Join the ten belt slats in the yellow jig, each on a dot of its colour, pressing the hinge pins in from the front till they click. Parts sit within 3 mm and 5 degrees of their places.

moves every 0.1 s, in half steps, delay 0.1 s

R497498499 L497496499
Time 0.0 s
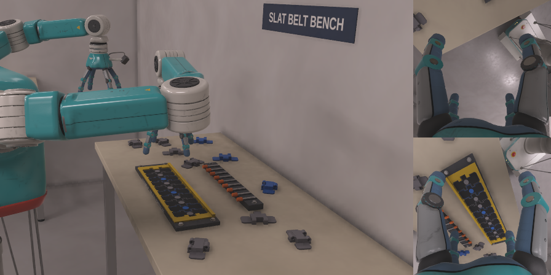C517 R476600544500600499435500576126t500427623i572500623m500572623r428500623e489556474 L410585641500600499565500424126t500573623i573500623m500427623r427500623e338541643

B502500505
B506500517
B512500534
R499496503 B517502550
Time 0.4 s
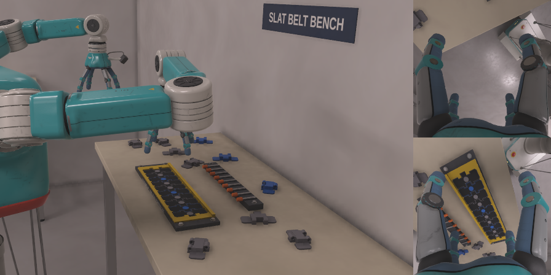C517 R477600548500600499433500574126t500427623i572500623m500572623r428500623e491556477 L408584643500600500567500426126t500573623i573500623m500427623r427500623e337540644

L499500504 B521503560
B524505564
L498498501 B525507558
B524510546
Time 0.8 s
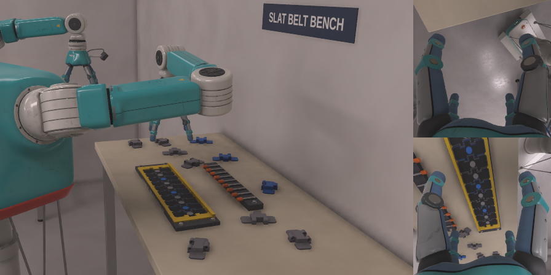C517 R474600579500600499418500558126t500427623i572500623m500572623r428500623e502556509 L386584657500600499582500442126t500573623i573500623m500427623r427500623e319541642

B521512533
B517514522
B513515507
R500496494 L501496496 B508517492
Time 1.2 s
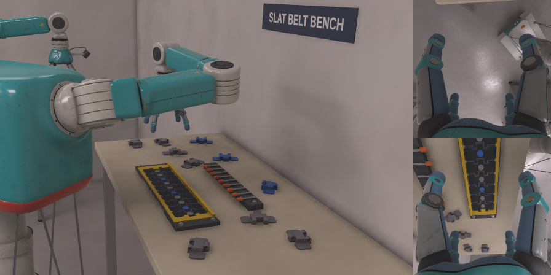C517 R470600601500600499411500545126t500427623i572500623m500572623r428500623e508556539 L371585665500600499589500455126t500573623i573500623m500427623r427500623e305541638

R502496493 B510517486
B520516491
B534516486
B546515481
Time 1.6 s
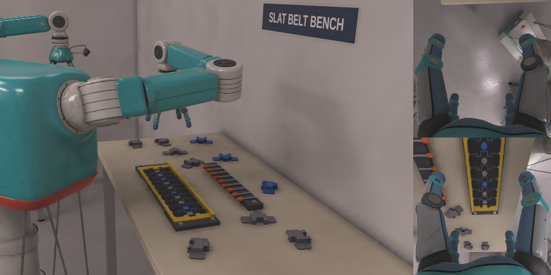C517 R471599606500600500410500544126t500427623i572500623m500572623r428500623e511556546 L371584669500600500590500456126t500573623i573500623m500427623r427500623e305540642

B555514479
B560513478
B559512477
B554511477
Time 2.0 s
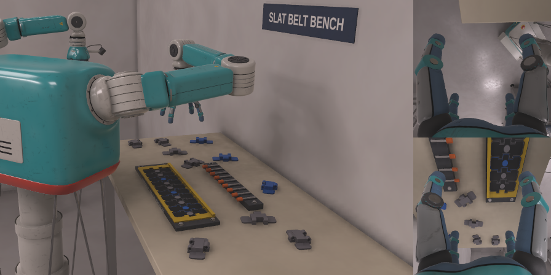C517 R481600629500600499410500543126t500427623i572500623m500572623r428500623e520556567 L381585691500600499590500457126t500573623i573500623m500427623r427500623e314541661

B546510477
B535510477
B520510477
hold
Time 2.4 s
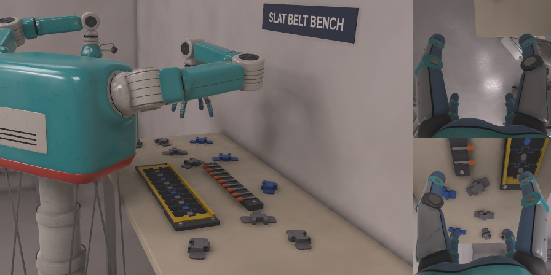C517 R489600645500600499410500543126t500427623i572500623m500572623r428500623e528556584 L389585707500600499590500457126t500573623i573500623m500427623r427500623e322540678

hold
hold
hold
R499500503
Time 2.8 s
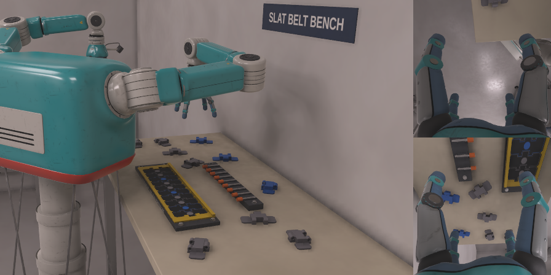C517 R491600641500600499412500547126t500427623i572500623m500572623r428500623e529555581 L394585707500600499588500453126t500573623i573500623m500427623r427500623e326540683

hold
hold
hold
hold
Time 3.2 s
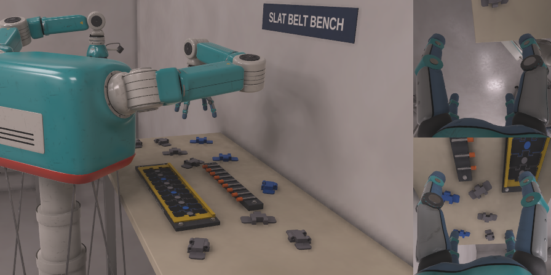C517 R491600641500600499412500547126t500427623i572500623m500572623r428500623e529556581 L394585707500600499588500453126t500573623i573500623m500427623r427500623e327541683

B500500500
B500500497
B501500489
B502500476
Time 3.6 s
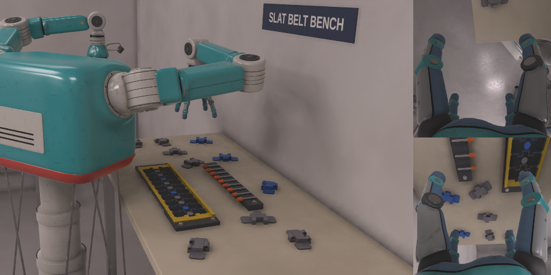C517 R491600641500600499412500547126t500427623i572500623m500572623r428500623e529556580 L395585707500600499588500453126t500573623i573500623m500427623r427500623e327541683

L501496497 B502499463
R501498496 B503498452
R501498497 L502498499 B504496445
R502498499 B504495436
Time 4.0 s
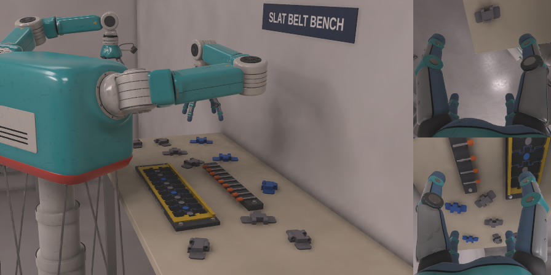C517 R500600628500600499419500559126t500427623i572500623m500572623r428500623e529556563 L413584707500600499581500441126t500573623i573500623m500427623r427500623e343541693

B504493430
L501496497 B505490427
B506487428
B506485430
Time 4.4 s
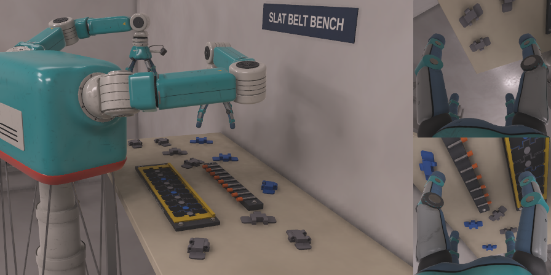C517 R509600608500600499433500574126t500427623i572500623m500572623r428500623e525556542 L440584703500600499567500426126t500573623i573500623m500427623r427500623e365541702

B505482437
B503479445
B502476450
L497498499 B501474455
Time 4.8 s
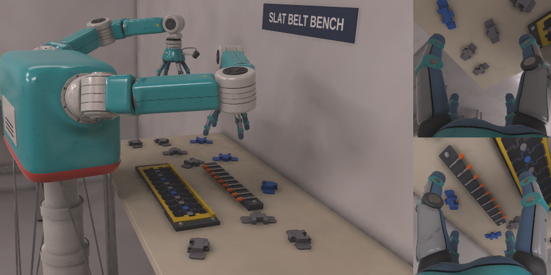C517 R516600585500600500451500587126t500427623i572500623m500572623r428500623e516556516 L471584694499600499549500413126t500573623i573500623m500427623r427500623e398541709

B500471462
B499469471
B498467479
B497466488
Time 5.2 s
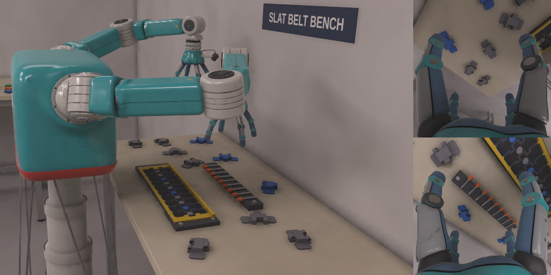C517 R518600572499600500463500593126t500427623i572500623m500572623r428500623e508556502 L487585685499600500537500407126t500573623i573500623m500427623r427500623e419541710

R496496499 L494496500
hold
hold
hold
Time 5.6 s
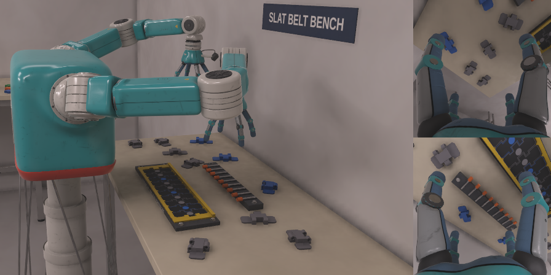C517 R518600571500600500464500593126t500427623i572500623m500572623r428500623e507556501 L487585685499600500537500407126t500573623i573500623m500427623r427500623e420540710

hold
hold
hold
hold
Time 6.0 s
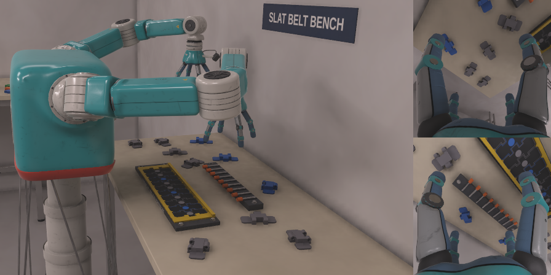C517 R517600570500600499465500594126t500427623i572500623m500572623r428500623e506556500 L488585684499600500536500407126t500573623i573500623m500427623r427500623e421540710

hold
Li501500499r499500499 B500500500
Li507500497r493500497
Li514500493r486500493
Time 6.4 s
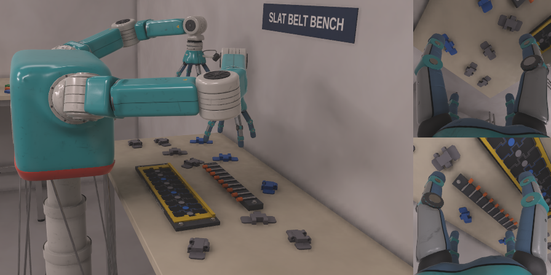C517 R517600570499600499465500594126t500427623i572500623m500572623r428500623e505556500 L488585684499600500536500407126t500573623i573500623m500427623r427500623e421541710

Li516500491r486500492
L496496501i516500489r487500491
Lr489500492
Li507500494r492500494
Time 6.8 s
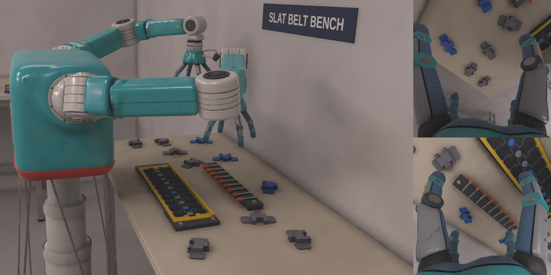C517 R517600570500600499465500594126t500427623i572500623m500572623r428500623e505556499 L488585684499600500535500406126t500573623i591500613m500427623r411500614e421540710

R498496501 L497498499i504500497r495500496
Lr497500498
Ri502500499r498500499
Ri508500496r492500496
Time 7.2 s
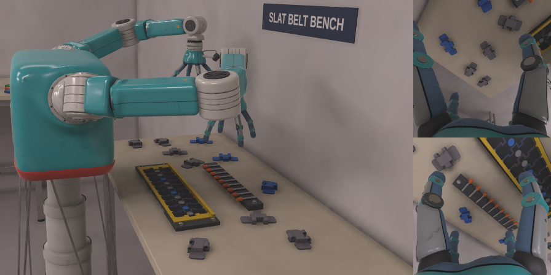C517 R517600570499600499465500594126t500427623i572500623m500572623r428500623e505556500 L488585684499600500535500406126t500573623i597500608m500427623r404500609e421541710

Ri516500491r484500491
Ri516500491r484500491
Ri515500490r485500490
Ri511500492r489500492
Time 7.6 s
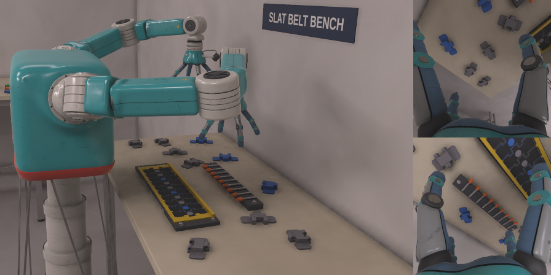C517 R517600570499600499465500594126t500427623i588500615m500572623r412500615e505556500 L488585684499600500535500406126t500573623i596500608m500427623r404500608e421541710

hold
hold
hold
R503504491t500508500m500492500 L499504504500496500500t500491500m500509500
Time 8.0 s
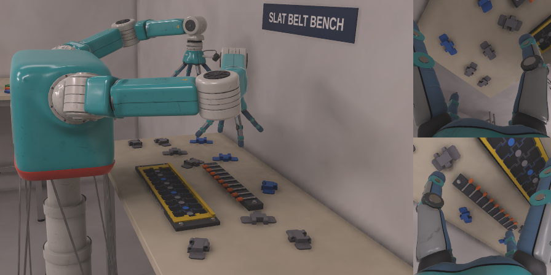C517 R517600570499600499465500594126t500427623i596500608m500572623r404500608e505556500 L488585684499600500535500406126t500573623i596500608m500427623r404500608e421541710

R513510481t500512500m500488500 L501512510500492500500t500488500m500512500
R527520465500502500500t500511500m500489500 L503528522500486500500t500489500m500511500
R539530450500506500500t500509499m500490499 L508542533500478500500t500492499m500510499
R549540437500508500500t500506500m500490500 L509558543500466500500t500494500m500511500
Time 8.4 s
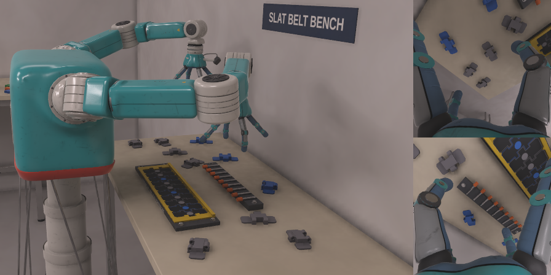C517 R522604564499600499466500594107t500440623i596500608m500560624r403500608e505557496 L488589687499600499543500410107t500560623i596500608m500440623r404500608e421542711

R556544430500508500500t500505500m500489500 L511566549499458498500t500495500m500511500
R559546425500508500500t500505500m500488500 L510572553499450498500t500494500m500512500
R559546425501508497500t500507500m500489500 L511572555502446499500t500493500m500512500
R559546427501510497500t500508500m500489500 L510570553502444499500t500493500m500511500
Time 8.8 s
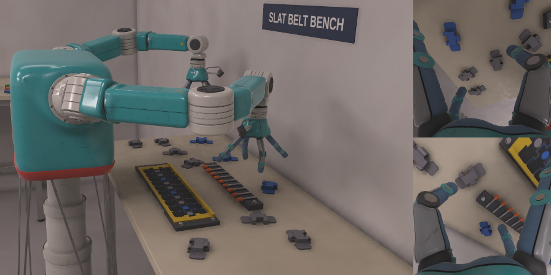C517 R534614549499600500471500596087t500447623i596500608m500547623r404500608e501561487 L491605698500600499570500429087t500553623i596500608m500453623r404500608e420549713

R559546427500510500500t500508500m500495500 L510570553500444500500t500492500m500505500
R559548427500510500500t500508500m500495500e490512480 L511570555499446498500t500492500m500504500
R559546427499510498500t500507500 L513572555501446497500t500492500
R559546427499508498500 L512574553502448499500t500498500m500506499
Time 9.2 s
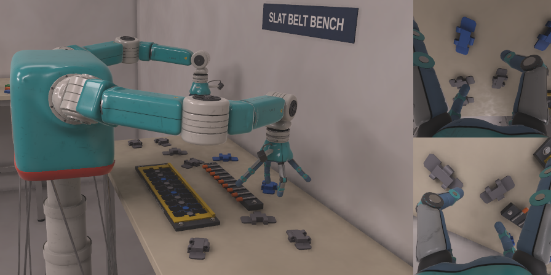C517 R547625534499600500479500598069t500457623i596500608m500540623r404500608e499565481 L494621710500600499593500463069t500543623i596500608m500461623r404500608e421557713

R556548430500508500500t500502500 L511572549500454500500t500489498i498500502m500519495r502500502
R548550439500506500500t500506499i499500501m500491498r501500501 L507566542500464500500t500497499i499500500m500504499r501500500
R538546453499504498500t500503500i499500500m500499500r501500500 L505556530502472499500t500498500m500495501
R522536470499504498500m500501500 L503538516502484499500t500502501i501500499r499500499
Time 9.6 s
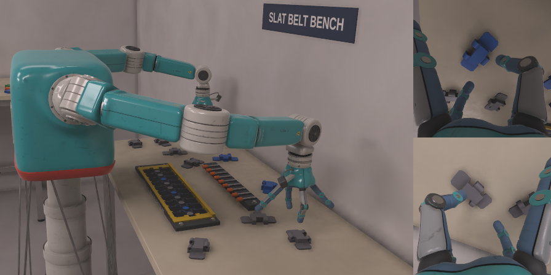C517 R558636520499600500483500599059t500462623i596500609m500535623r404500609e498570480 L496636720499600500600501494052t500536622i595500610m500471621r405500610e425566711

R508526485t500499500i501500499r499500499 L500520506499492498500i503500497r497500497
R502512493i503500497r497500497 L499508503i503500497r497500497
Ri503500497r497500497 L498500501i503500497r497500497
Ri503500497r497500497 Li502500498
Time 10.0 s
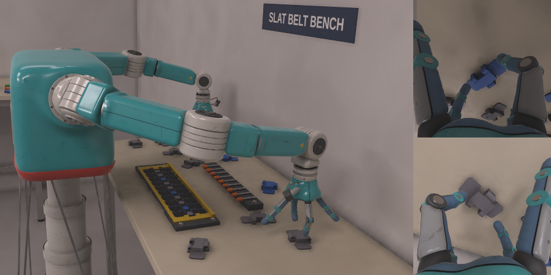C517 R560641516500600500485500599061t500462623i594500611m500537623r406500611e499573481 L496641722500600500600500500061t500538623i593500611m500463623r407500611e427570709

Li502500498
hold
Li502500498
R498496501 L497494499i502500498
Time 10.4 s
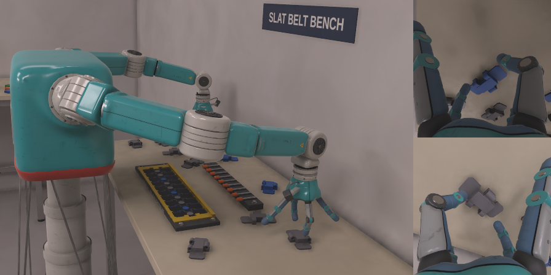C517 R560641517500600500485500599062t500462623i594500611m500537623r406500611e499573482 L496641721500600500600500500062t500538623i592500612m500463623r407500611e427570709

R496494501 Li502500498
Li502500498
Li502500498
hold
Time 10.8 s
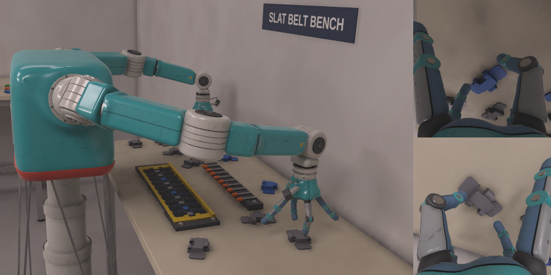C517 R560640517500600500485500599062t500462623i594500611m500537623r406500611e499573481 L496640721500600500600500500062t500538623i591500613m500463623r407500611e426569710

hold
L491498490i504500497
L482500476
L471504459
